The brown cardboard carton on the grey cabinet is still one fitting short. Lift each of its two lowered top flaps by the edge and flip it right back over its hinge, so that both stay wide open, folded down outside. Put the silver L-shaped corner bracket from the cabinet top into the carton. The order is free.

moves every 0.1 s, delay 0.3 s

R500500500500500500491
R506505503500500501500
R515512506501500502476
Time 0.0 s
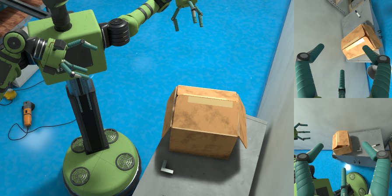C551 R455667416590544498503490401102e366693389 L543680482519562424410542512102e514702561

R528522512502499504500
R538530515502499505481
R543536518502499506500
R544538519502500506482
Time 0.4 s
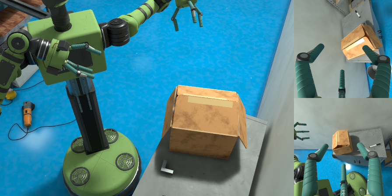C551 R460671418589546499503491400078e370694389 L542680482519562424410542512102e514701561

R543539519502500506500
R542540519502500505482
R541541518502499505500
R541542518503499504482
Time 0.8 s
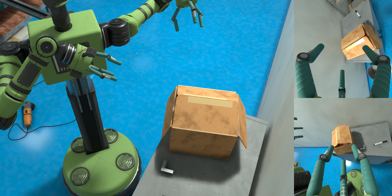C551 R476685425585553501505494400050e383696390 L543680482519563424410542512102e514701561

R540543517503499503500
R539544517502500502481
R537545516502500501500
R536547516502499501500
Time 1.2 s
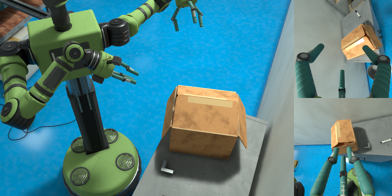C551 R490700432581558503506497400022e395701394 L543680482519563424410542512102e514701561

R535548515503498500500
R534549514503498498500
R532550512503498496500
R530551511503498495500
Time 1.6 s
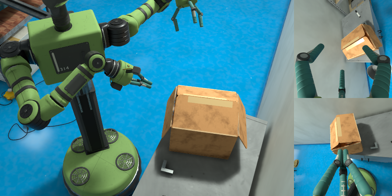C551 R504717438580559506507500400003e405710399 L543680482519563424410542512102e514701561

R529552510504497493500
R528553509505495492500
R523548507505495491500
R518539505504496492500
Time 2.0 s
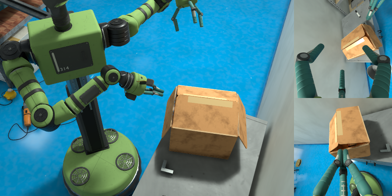C551 R515735443583555511511504401003e409723405 L543680482519563424410542512102e514701561

R511526503502497493500
hold
R501504499
R500501499
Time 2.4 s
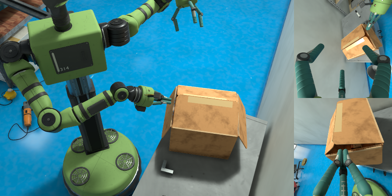C551 R523750445587546518517507402003e408734410 L543680482519563424410542512102e514701561

hold
hold
R506503501501499499500
R514509502503497497500
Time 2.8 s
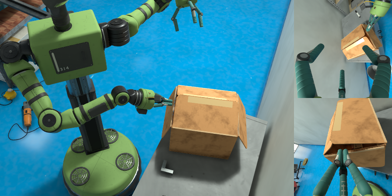C551 R523751445588544519518507402003e408735410 L543680482519562424410542512102e514701561

R521514504503497496500
R525515504502498497500
R525513506501498498500
R523510506
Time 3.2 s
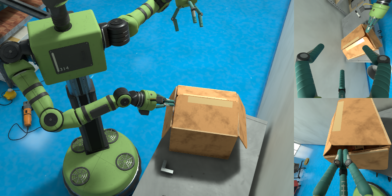C551 R527754446588542522520509403003e410735412 L542680482519562424410542512102e514701561

R517501503500500501500
R509488498498500504500e513480500
R502473491497501507500e510470491
R498463485496503510500
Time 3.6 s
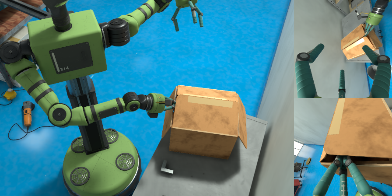C551 R535758448588540524522510403003e417734417 L543680482519562424410542512102e514701561

R497459478495505511500
R497459471494506511500 L500500500500500500489
R496464464494507510500 L502507497501497501500
R494470457495507509500 L505518491502493502471
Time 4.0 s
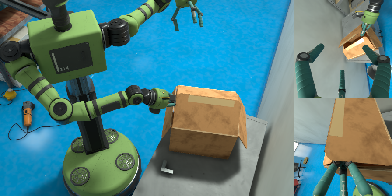C551 R535746443584550519518507402003e420722414 L542680482519562424410542512102e514702561

R493478452495507509500 L509532484504488503500
R492487447495508508500 L511543478505484504475
R492496446495508506500 L511549475506482505500
R491505445496508505500 L510550474506481505475
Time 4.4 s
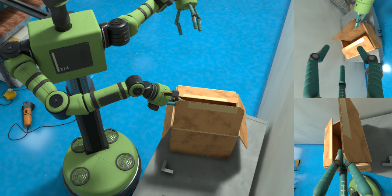C551 R534735429579561508509502400003e421710411 L544686480523565427409540506073e512702562

R491514448496507505500 L508549474506481506500e507485494
R492521451496507504500 L506547474507480506478e516482487
R493530456497506503500 L503545473507480506500e524482480
R493538461497506502500 L501543474507481506479
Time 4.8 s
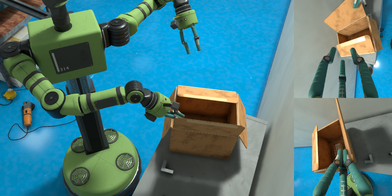C551 R531735409574567497499497400003e419706409 L548703470534572439407534488038e512698563

R494545469498505502500 L498540474506481506500
R496548476498504501500 L494537476507481506500
R497551486 L489535478507481506500
R499552495499502499500 L486533480507481505500
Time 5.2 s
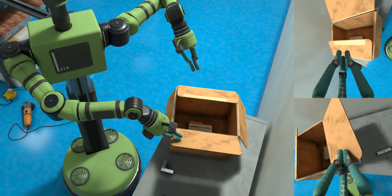C551 R528748394571569490492493401003e418711409 L549719461541579455410528468003e521692554

R500552506499501498500 L481532483507480504500
R502550514500499496500 L477531485507480503500
R503547523501497495500 L472532488507480502500
R504542531502496494500 L467533490507480500500
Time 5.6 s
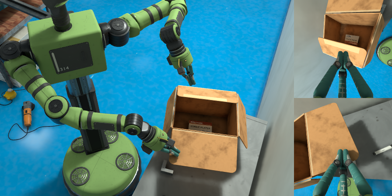C551 R528767391572569487490492401003e419720412 L544732453544586473418526449003e535692536

R505534534502496494500 L467531493506481499500
R505526532502495494500 L471525495504484499500
R503516523 L480516498502489499500
R501507513501498498500 L490508499
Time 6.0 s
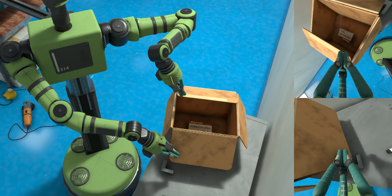C551 R529783401577564492494495400003e418731416 L533744449547588492432530433003e543702513

hold
hold
R500500500
hold
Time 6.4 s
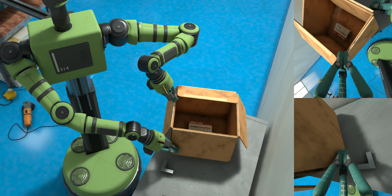C551 R530787407579561495497496400003e417734418 L528748448549587498440532427003e544707504

R497494495500500502500 L505507501500499499500
R492485489499501504509 L512518502500498496500
R483476478499501506500 L519528503501497494500
R474472468499502508521 L522533503501496494500
R466471460499503508500 L521531502501497495500
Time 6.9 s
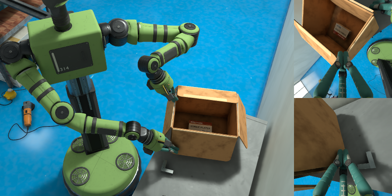C551 R529785407578562495497496400003e417733416 L529749449549587498440532427003e544707505

R463471458498503507534 L518527502
R460473459498503506500 L513512503500500500500
R460472460498503505534 L509494505500501504500
R459473461498503505500 L506475508498502507500
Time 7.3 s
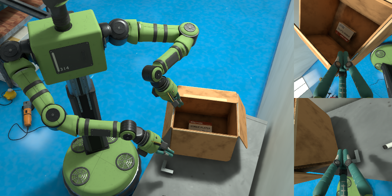C551 R520776395572568491494494400007e408726406 L537761450555583502446538425003e543709508

R458472462499503505514 L507463513496503509500
R457472463499503504500 L509458521493504510500
R457472465498503503515 L510459529492504511500e478462566
R456472466498503503500 L511464537491504510500e466465573
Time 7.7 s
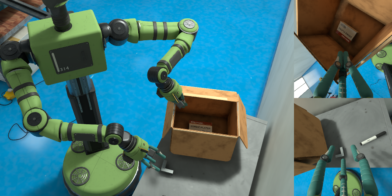C551 R505766380567573486490490401052e396719397 L540758452551586500443534425003e542703516

R456471467498503502509 L511471542491504509500e457474573
R459475471498502502500 L511480547492503507500
R467480477499502502500 L511489550493503506500
R478487485 L512500551494503503500
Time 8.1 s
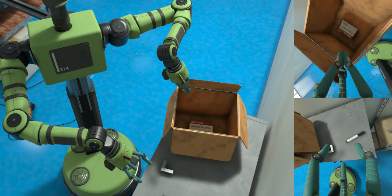C551 R490755367564575482487488402076e383713391 L544744462540591489436519426003e532690541

R490493492 L513509550495502501500
L512520547497502499500
L511530542499502497500e457509527
L508539534501503495500e469512518
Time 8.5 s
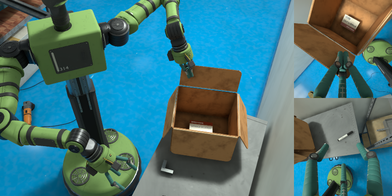C551 R478748359562576480485486402080e376710390 L548740480534592480432509427003e510686562

L505545525502504494500e480514512
L502549514501506492500e489517506
L501551503498508491500e496516503
L497550489495511491500e503520500
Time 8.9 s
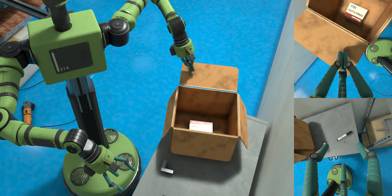C551 R478748359562576480485486402080e376710390 L551752495537590477430511429003e497690570

L495547478494514492500
L493538471494514495500
L494528470496513498500
L496516476497509500500
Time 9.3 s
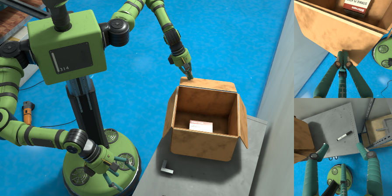C551 R478748359562576480485486402080e376710390 L551770495544585470424516437003e497698570

hold
L499495500500503498500
L500483512503504495500
L508469513504506491500
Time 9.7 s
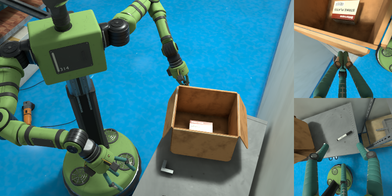C551 R478748359562576480485486402080e376710390 L549780486541582460416516447003e503704568

L521458505505508488500
L530452492505509486500
L532451480506510487500
R501501499 L525455468506511489500
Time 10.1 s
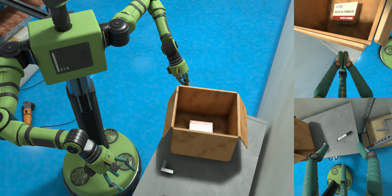C551 R478748359562576480485486402080e376710390 L551773489545580460415524453003e499696569

L514461457505512491516
L502470448505512493500
L493479442505513495519
L487487439506513497500
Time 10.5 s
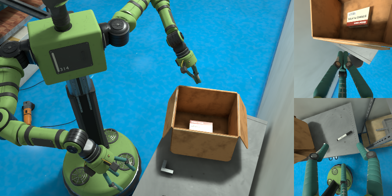C551 R478748359562576480485486402080e376710390 L561755481551576459415540467003e508688564

L483493439507513498504
L480496439506512498500
L477498440506512498504
L475499441505512497500
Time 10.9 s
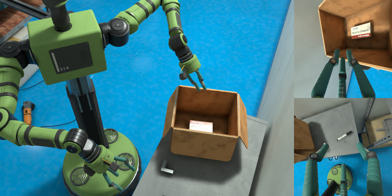C551 R478748359562576480485486402080e376710390 L559748460548576457413546484024e524690550

L473501442505512497504
L471503443504512497500
L470506444505512497504
L468511447505511497500
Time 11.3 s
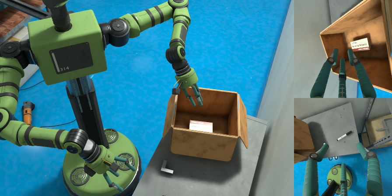C551 R478748359562576480485486402080e376710390 L551747438544578456413549501032e538697529

L466516450506511496504e506520434
L464525456507511496500
L463532462508511496504
L463541471509510496500
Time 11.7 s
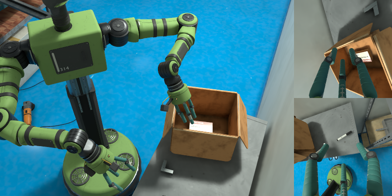C551 R478748359562576480485486402080e376710390 L540750418540580455416552517040e544705505

L463545477510509496503
L465549483511507495500
L466551486511507495500
L470547490511506495500e480521461
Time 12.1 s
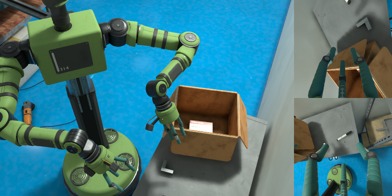C551 R478748358562576480485486402080e376710390 L527763404538583459422553534047e541713485

L476539492509505496500
L484525495505503497500
L492513498502501499503
L498504500500500500503
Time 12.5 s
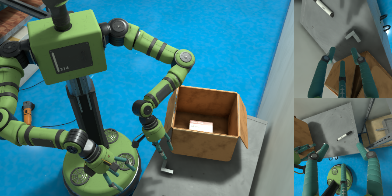C551 R478748359562576480485486402080e376710390 L515781399540586468429552547048e534722470

L500501501500500500500
hold
L500500500
hold
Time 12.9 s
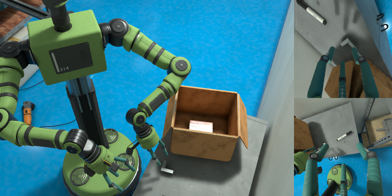C551 R478748359562576480485486402080e376710390 L512785398542586470430551550051e533724468

hold
hold
L502508499502503499497
L504517497503506498495
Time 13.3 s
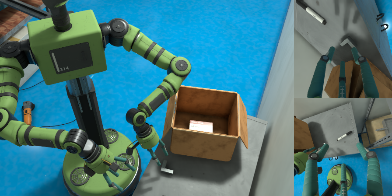C551 R478748358562576480485486402080e376710390 L512785398542586470430551550051e533724468

L505527496505509497500
L507532495505510496500
L506531495504509497500
L505527496502506498500
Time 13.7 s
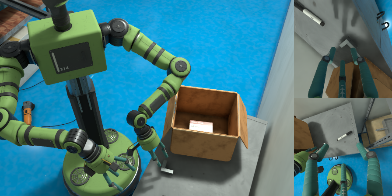C551 R478748359562576480485486402080e376710390 L513790397542586470435551556046e532725467

L505521497
L504518498500501500485
L503513498
L501510499500500500470
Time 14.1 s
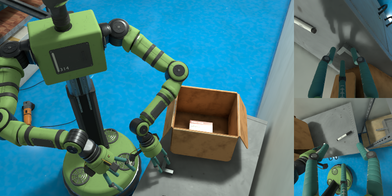C551 R478748359562576480485486402080e376710390 L515801396542586470441551563046e530729467

L500506499
hold
hold
L499503501
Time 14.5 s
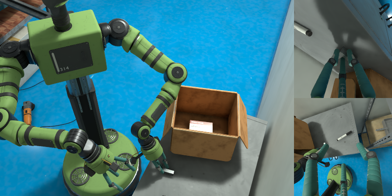C551 R478748359562576480485486402080e376710390 L516804395542586470442551563024e529730466

L497495502
L495484504
L494471505
L493464506
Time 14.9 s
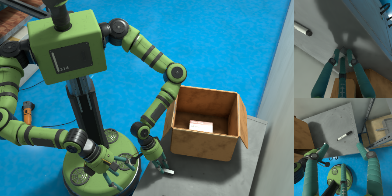C551 R478748359562576480485486402080e376710390 L516804396542586470442551563024e529730466

L492466506
L494471505
L496482502
hold
